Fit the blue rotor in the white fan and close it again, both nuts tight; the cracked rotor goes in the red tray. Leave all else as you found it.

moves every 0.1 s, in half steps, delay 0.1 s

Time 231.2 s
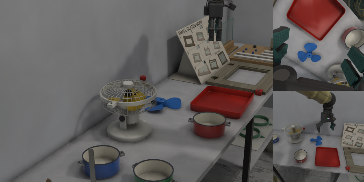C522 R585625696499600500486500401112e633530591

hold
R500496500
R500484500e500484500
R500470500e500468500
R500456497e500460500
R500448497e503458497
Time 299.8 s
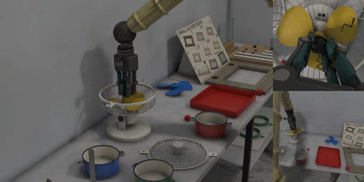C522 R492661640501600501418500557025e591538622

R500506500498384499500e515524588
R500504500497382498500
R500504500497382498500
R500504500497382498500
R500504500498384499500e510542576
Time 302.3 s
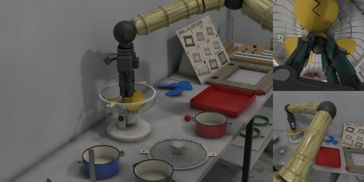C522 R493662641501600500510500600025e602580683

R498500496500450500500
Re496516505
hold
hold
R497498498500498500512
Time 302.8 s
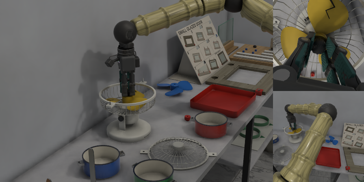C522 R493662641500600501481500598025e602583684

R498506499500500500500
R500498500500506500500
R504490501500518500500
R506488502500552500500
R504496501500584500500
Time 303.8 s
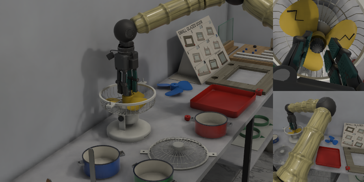C522 R493661641500600500577499563037e603575681

R498498499502606501500e498470480
R500500497502606501500
R500500497500606500500
R501500498500608500500e496466472
R500498500502606501500
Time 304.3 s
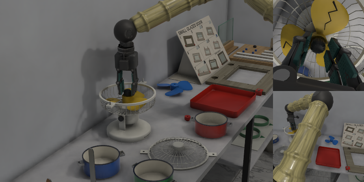C522 R493661641500600500595500468037e602566674

R500500500502606501500e496466469
R500498497500608500500
R501500498500610500500e492466461
R500498500500614500500
R500498500500612500500e491462453
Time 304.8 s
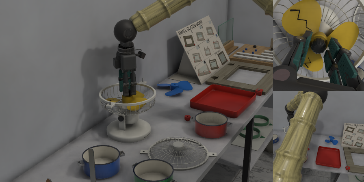C522 R493661641500600500520500402037e601556665

R498498499503612500500e490464451
R501500498503612500500
R501500498500612500500
R500498500500610500500e488466437
R500498500502610501500e486470436
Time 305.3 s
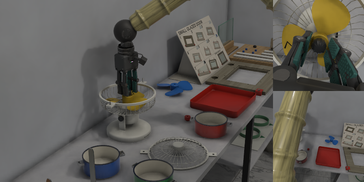C522 R493660641500600500424500435037e598546651

R498500499503610500500
R501500498501612498500e483476431
R501500498502612501500
R500500500502610501500
R500498500502610501500e481488427
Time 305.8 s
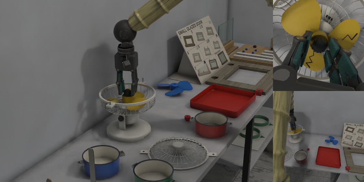C522 R493661641500600500406500535037e594539632

R498500499501610498500
R500500500501612498500
R500500500502612501500e480498424
R501498498502604501500
R500498500503588500500
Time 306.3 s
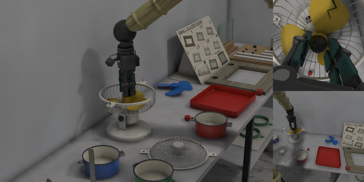C522 R492660641500600500485500599037e588537611

R500500500503560500500e489506459
R500502497500528500500
R502500501500506500500
hold
hold
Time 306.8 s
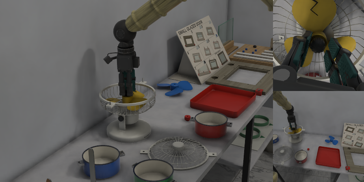C522 R492660641500600500522500598038e586538602

R500502497
R500504497
hold
hold
R500498500500500500478
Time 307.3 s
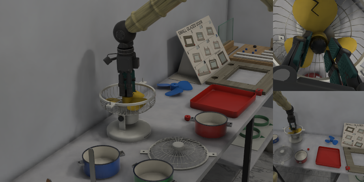C522 R492661641501600500522499598038e585538602

R500500500
hold
hold
hold
hold
R500500500500468500500
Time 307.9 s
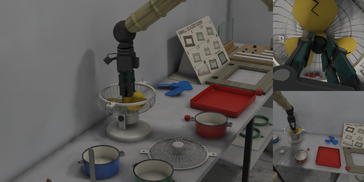C522 R492661641500600500522500598026e585538602

R500500500500434500500
R500500500498410499500
R500500500498394499500e522496580
R500500500497386500500
R500500500496386499500
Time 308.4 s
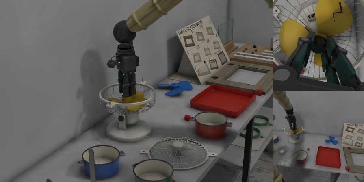C522 R492661641500600501449499586026e589537614

R500500500497386498500e521512584
R500500500497384498500
R500500500497384498500
R500500500497386498500e517528582
R500500500497386498500
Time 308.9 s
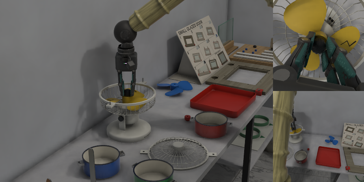C522 R492661641499600501400500494025e594539635

R499498502498386496500e514536574
R498498499500384497500
R499498502498386499500e511538564
R499498502498384499500
R498498499498386499500e509540557
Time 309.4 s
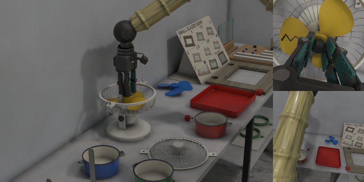C522 R492661641500600500460500408025e598548654

R498498499500388500500
R499498502498390499500e508542549
R498498499498390499500
R498498499498390499500
R497498498498390499500e505542536
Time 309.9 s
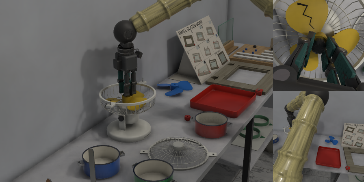C522 R493661641500600501560501420025e601559668

R497498498498390499500
R498498499498392499500
R498498499498394499500e499536527
R497498498498396499500
R497498498500394497500e497536520
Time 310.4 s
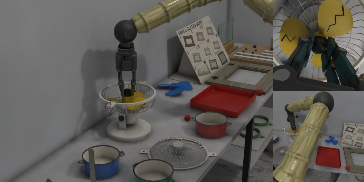C522 R492661641500600500598500520025e602570678

R500498497500396497500
R500498497500398497500
R499498494500396497500e497530513
R499496494501394498500
R499496494500396500500e500524513
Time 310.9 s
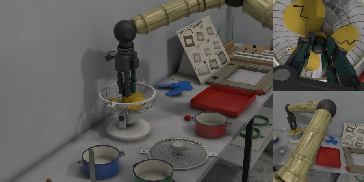C522 R492661641500600500546500589025e602577682

R499496494501408498500
R499496494501424498500e495520506
R499496494500452500500
R499496494500482500500
hold
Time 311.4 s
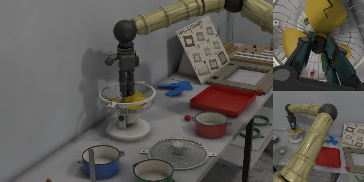C522 R492661642500600500480500598025e603583685

hold
R501496493500500500512
hold
hold
hold
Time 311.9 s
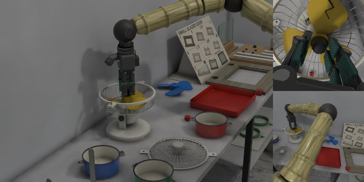C522 R492660641500600500479500598038e602583685

R502502501500506500500
R502498501500530500500
R500494500500558500500
R500492497500582500500e499478489
R500492497500598500500e500476487
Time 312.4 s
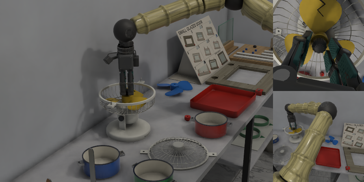C522 R492660641500600500520500598038e602579683

R500494500500602500500e499472484
R500496500500604500500
R501496498502606501500e499472484
R501498496503602500500
R500500497500604500500
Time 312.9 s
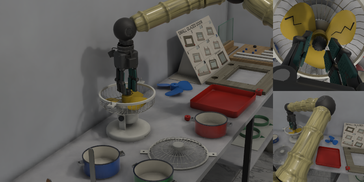C522 R492659641500600500589500546038e602573680

R498500499500604500500e499470479
R500498500500604500500
R501500498502606501500e497468475
R501498498502610501500
R501500498500610500500e496466469
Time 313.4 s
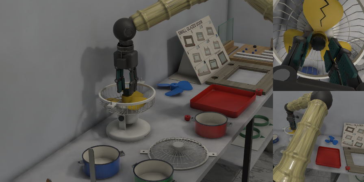C522 R492659641500600500587500450038e602564673

R500498500500610500500
R500500500500608500500e494464462
R498498499502610501500
R501498498503610500500e491464455
R501498498501612498500
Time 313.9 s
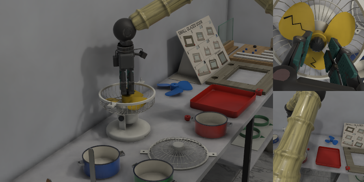C522 R492659641500600500500500400038e600554663

R500500500500614500500
R500500500502614501500e490464441
R501498498502614501500
R501498498502616501500e487468435
R501498498500614500500
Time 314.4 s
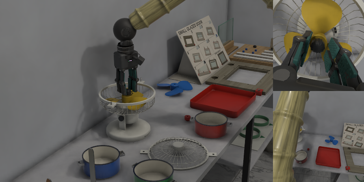C522 R492659641500600500411500454038e598544648

R500500500500614500500
R500500500503614500500e482478425
R501500498503614500500
R501500498500614500500
R500500500500614500500e479490423
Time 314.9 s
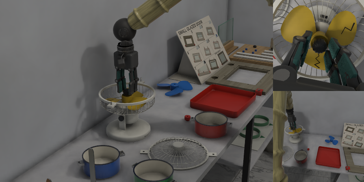C522 R492659641500600500419500558038e593537628

R500504500503614500500
R500506500503612500500e476502423
R500506497502600501500
R500506500502582501500e476512423
R502504501501550498500e479512436
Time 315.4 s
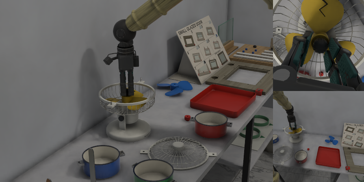C522 R492660641500600500507500600038e587537607

R500500497501518498478
R500500500500502500500
hold
hold
hold
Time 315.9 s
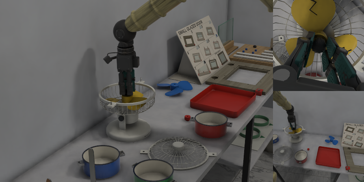C522 R492660641500600501522499598027e584538599

hold
R501502496500468500500
R501502496500436500500
R501502496498410499500
R502502494498392499500e523494578
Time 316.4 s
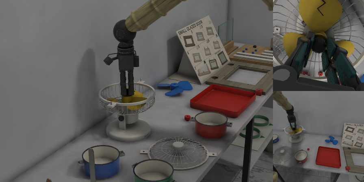C522 R492660642500600501490499600027e586537603

R502502494497386498500
R502502494497384498500
R502502494497384498500
R502502494495384496500e522514593
R504502495495384496500
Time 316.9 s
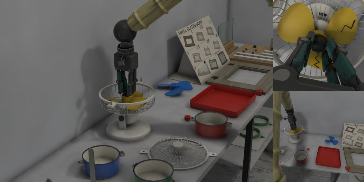C522 R492660642499600502409499540027e591537622

R504502495495384496500
R502502497496384495500e517530586
R504502498498384496500
R504502498498384496500
R503500500500382497500e513540571
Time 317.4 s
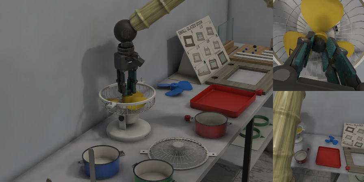C522 R492660642499600501421500439027e597542644

R503500500500384497500
R502500501500386497500e509544563
R499500502500386497500
R499500502498384499500
R499500502500386500500e508542549
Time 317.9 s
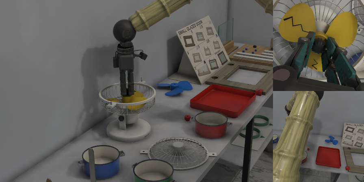C522 R492661642501600500528500404026e600555663

R499500502500390500500
R499500502498390499500
R497500500498392499500e505540536
R497500500498390499500
R497500500497390500500e504540534
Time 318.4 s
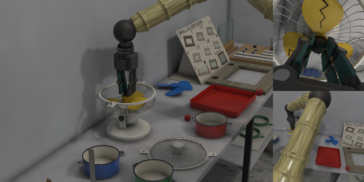C522 R492661641501600501593500464025e601563671

R497500500498390499500
R497500500498392499500e502538527
R497500500498392499500
R497500500498392499500e500536523
R497500500498396499500
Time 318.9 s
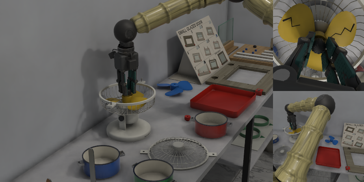C522 R492661641500600501579500561025e602572679

R497500500498396499500e499532517
R497500500500396497500
R499500502500398500500e499530514
R498496499500412500500
R498486499500448500500
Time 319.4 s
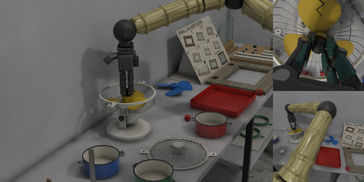C522 R492661642501600500495500600025e602580683

R498478499500482500500
R500484500
hold
hold
hold
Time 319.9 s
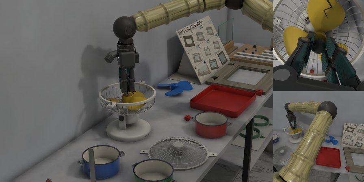C522 R492658642501600500480500598025e603580683

hold
R500484497
R502468501
R517448513500506500500e526484512
R537438531500514500500
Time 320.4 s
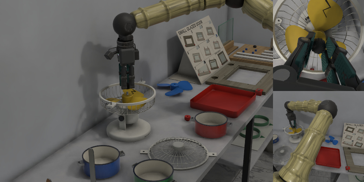C522 R493653642501600500481500598025e603578683

R558446550500524500500
R571466562500530500500
R577488567500532500500e583498549
R579504568501534498500e583508549
R577522567500534497500e579514546
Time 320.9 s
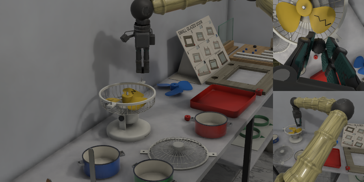C522 R510644657500600500506500600025e622574693

R573532562498534499500e575518543
R569548558500534500500e571524540
R566560556501534498500e566528536
R558572550501534498500e554534532
R548580542500534500500e545536527
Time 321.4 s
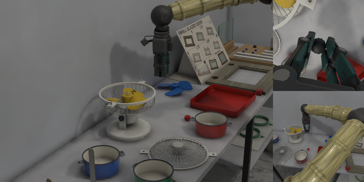C522 R531659676500600500541500591025e645582707

R538588532500534500500e531536522
R532594525500534500500e519536518
R524598518500532500500e509530512
R516598512502530501500e498532509
R509594507502522501500e488532506
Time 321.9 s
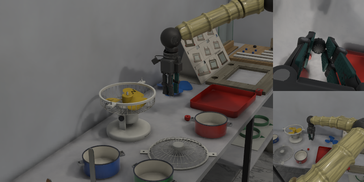C522 R539683682501600500565500576025e650589711

R505584504500512500500e485526503
R500562500e486522502
R500540497e489516501
R500526497e492510501
R500518497
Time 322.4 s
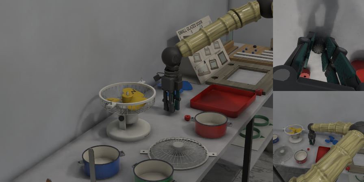C522 R540701683501600500571499570025e646596712

R500510497
hold
R500498500
hold
R500500500500500500520
hold
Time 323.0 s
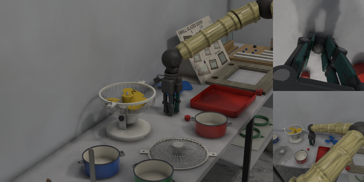C522 R539703683500600500571500570025e646597712

hold
R501498498
R501496498
R500486497
R498470499
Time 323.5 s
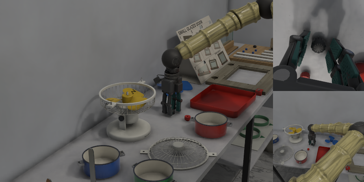C522 R540702683500600500571500570046e646597712

R500444500
R500420497502500501510e521476499
R496406495505498504500e524474498
R492400494507496508500e525470497
R484398488509494512500e522464494
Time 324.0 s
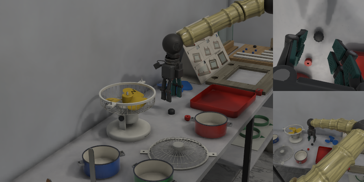C522 R539683682498600502570500571056e650591711

R479402481510492513500e515464491
R470404474511492516500e503462487
R462412468511494516500e491460483
R453420463512494514500e476458479
R443428453512492514500e462458473
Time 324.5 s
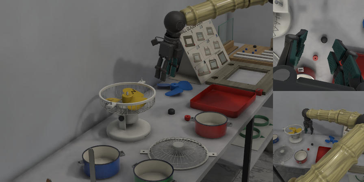C522 R531657676484598511565502576056e653581709

R433442446512492514500e450458469
R429454442512492514500e441462465
R425468437512492514500e437466461
R421480432513492515500e429470458
R420492433513494515500e426474455
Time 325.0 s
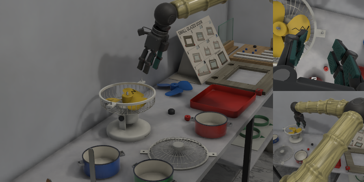C522 R512644661470593520559501581056e639570699

R420502433512494514500e424480454
R427516438510494513500e427492456
R436524445509494512500
R457526464
R478522480502498504500
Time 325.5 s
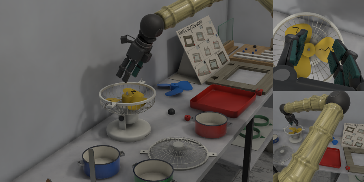C522 R492647645459587528555499584056e618566687

R492512494
R498504499
hold
hold
R501512498500498500496
R501524498500496500500
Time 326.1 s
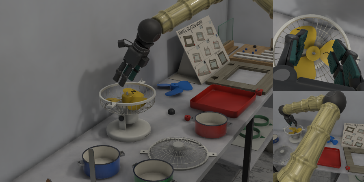C522 R490649643458586528554500584056e614566685

R500540500500494500500e494522511
R500548500500494500500e493528512
R501546498500496500500
R501536498
R500522497
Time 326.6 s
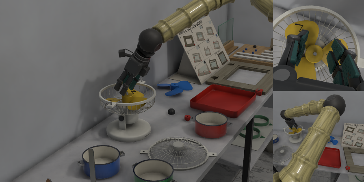C522 R490660643457586526551499586052e613571686

R501514498
hold
R498502499
R498500496500498500483
R500500497
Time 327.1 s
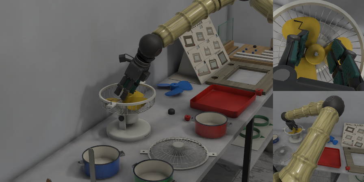C522 R490664643457586526551499586052e612572686

hold
hold
R500498500
hold
R500496500
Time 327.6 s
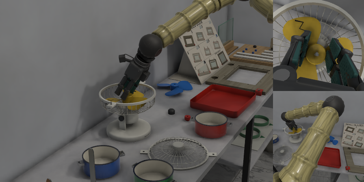C522 R490664643456586526550499587042e612572686

R500486500
R501474498500500500490e507494501
R500458497e510490500
R498448499e511482499
R500452500e510482497
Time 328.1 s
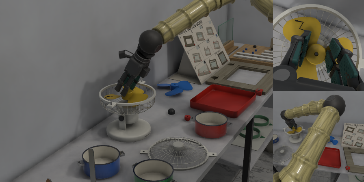C522 R490658643456586526550499587042e613570686

R501466498e507488498
R500482497
hold
hold
hold
